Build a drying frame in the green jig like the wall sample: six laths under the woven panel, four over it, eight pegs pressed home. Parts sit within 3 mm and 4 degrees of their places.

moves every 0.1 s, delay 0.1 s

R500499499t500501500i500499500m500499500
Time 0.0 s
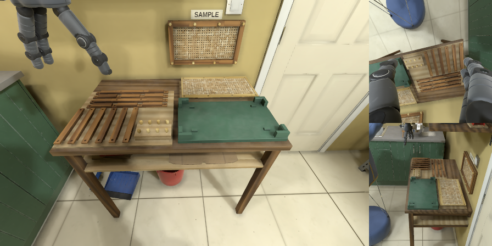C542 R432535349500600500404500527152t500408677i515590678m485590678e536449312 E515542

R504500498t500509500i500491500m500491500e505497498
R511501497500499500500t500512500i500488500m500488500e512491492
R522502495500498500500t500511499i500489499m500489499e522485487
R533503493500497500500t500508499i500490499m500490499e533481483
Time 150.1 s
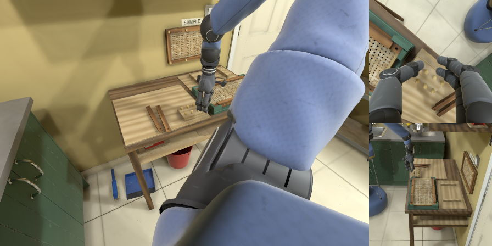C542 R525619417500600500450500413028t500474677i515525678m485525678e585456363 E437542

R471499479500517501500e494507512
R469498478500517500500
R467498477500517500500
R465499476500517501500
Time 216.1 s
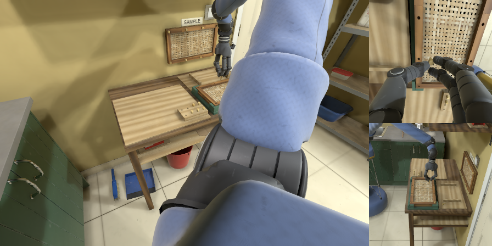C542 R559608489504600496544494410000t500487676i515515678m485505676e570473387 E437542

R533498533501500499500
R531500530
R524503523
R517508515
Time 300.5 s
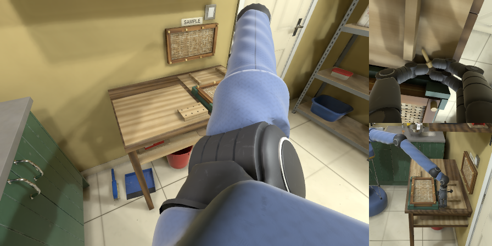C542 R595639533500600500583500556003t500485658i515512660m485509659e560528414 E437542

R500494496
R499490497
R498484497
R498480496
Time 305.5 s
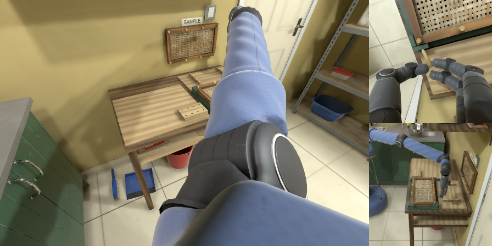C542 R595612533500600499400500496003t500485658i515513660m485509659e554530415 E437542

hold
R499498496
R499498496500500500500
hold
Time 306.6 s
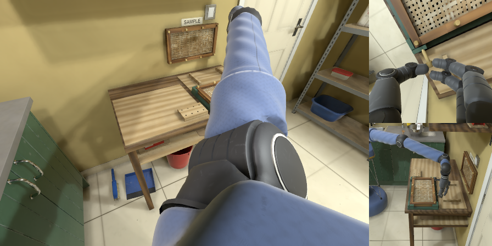C542 R595612533500600500400500503003t500485658i515513660m485509659e554531416 E437542

hold
R502495492
R505492488
R506492485501500501500e507502499
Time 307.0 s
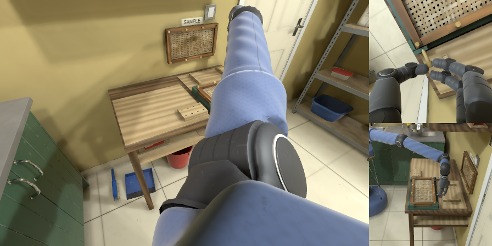C542 R596611532500600500400500503003t500485658i515513660m485509659e555530415 E437542

R508494483502500501500e510503498
R509496482502500501500e514501497
R507497483502500501500e514502497
R504497488e508504499
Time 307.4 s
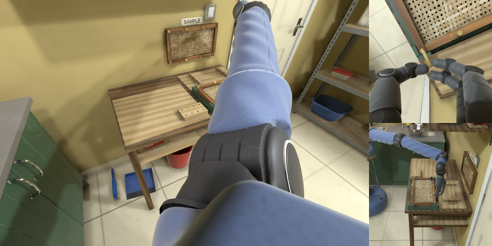C542 R600609525498600503400498503003t500485658i515513660m485509659e561526413 E437542

R502498493501501500500
R501498494501501500500
R501498494
R501498493501500500500
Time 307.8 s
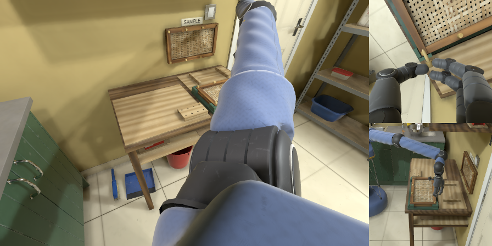C542 R601609524497600504400497504003t500485658i515513660m485509659e564526412 E437542

R500498493
R500499492501500501500
R500499491
R501498492502500500500
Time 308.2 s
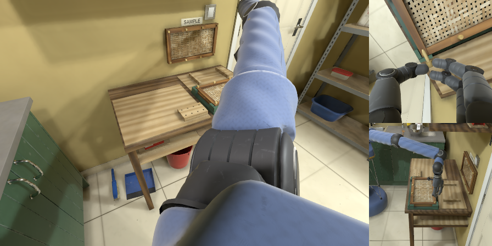C542 R601609523497600505400496504003t500485658i515513660m485509659e566526411 E437542

R502498493502500500500e512504497
R502499492e511503497
R501498492501500501500
R499498492
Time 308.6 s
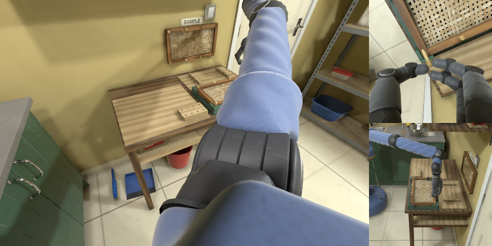C542 R603609522496600507400495504003t500485658i515513660m485509659e572526409 E437542

R499499492501500500500
R498500491501500500500
R498499491501500501500
R499498491
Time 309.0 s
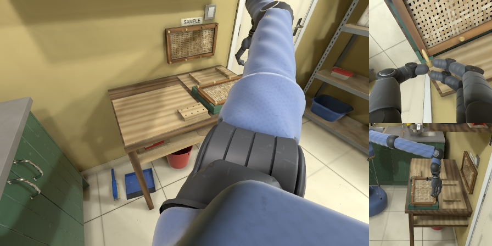C542 R603609521495600508400495504003t500485658i515513660m485509659e575526408 E437542

R500496491501500500500
R500497491502500500500
R500497491
R500498491502499501500
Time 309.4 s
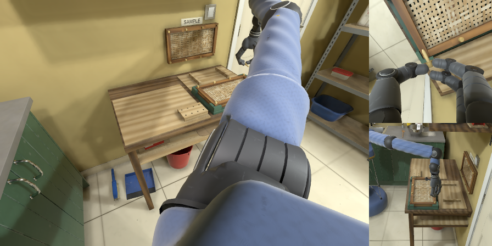C542 R603608520495599510400494504003t500485658i515513660m485509659e583526404 E437542

R500499491
R499501492502500501500e512503495
R499501493e511505494
R500497493502500501500e509507496
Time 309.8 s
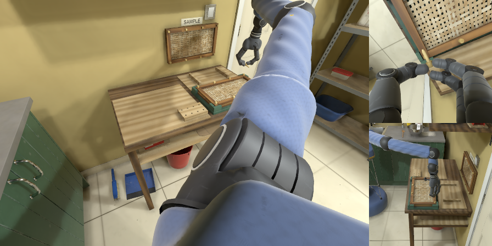C542 R603609519494599512400493503003t500485658i515513660m485509659e591526400 E437542

R501494493502500501500
R502495494503500501500t500502500i500495498
R501497494503500501500e510509496
R501498494503499501500e509511497
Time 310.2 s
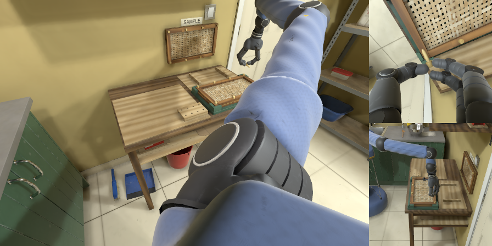C542 R604608518493599515400492503003t500485659i515512660m485509659e596526396 E437542

R501499495502500502500e506514498
R501501494502500502500e507514498
R501501495502500501500e506511497
R501498496502500501500
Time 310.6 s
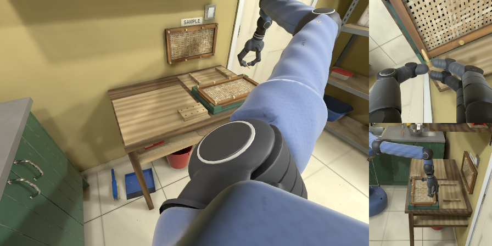C542 R605609517491598519401490503003t500485659i515512660m485509659e605529391 E437542

R501496496502500501500
R502496496503500501500
R502498495503500501500
R502499495502500502500
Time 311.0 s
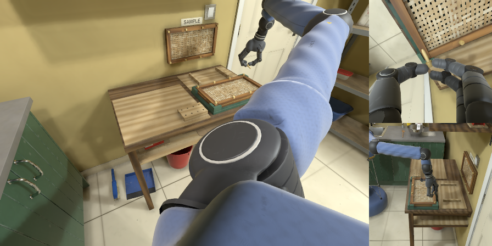C542 R606609516490597523401489502003t500485659i515512660m485509659e610529387 E437542

R502500494502500502500
R501500494503500502500
R505499490507500504500e525500477
R509498485511500506500e541500458
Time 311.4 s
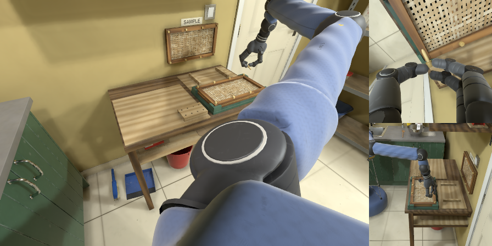C542 R607609513486595528401485502003t500485659i515512660m485509659e619529379 E437542

R512498480514500508500e547504449
R511499479516500509500e546509445
R511500480517499509500e543514443
R510500480517499509500e538524446
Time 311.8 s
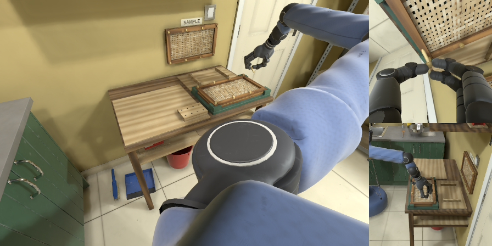C542 R611609507478586546403476498003t500485659i515512660m485509659e634529361 E437542

R510500481517499509500
R510500481517500510500
R510500482517500510500
R510501481517499509500
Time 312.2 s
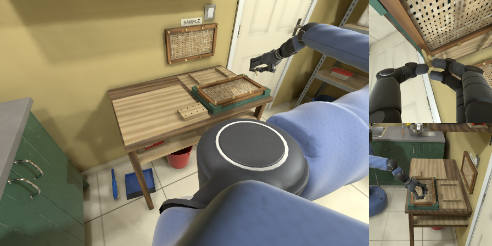C542 R615609499467567567407465490003t500485659i515512660m485509659e651546331 E437542

R510501481517499509500t500503498i500497499
R510500481517500509500
R509500484515500507500
R506500489510500505500
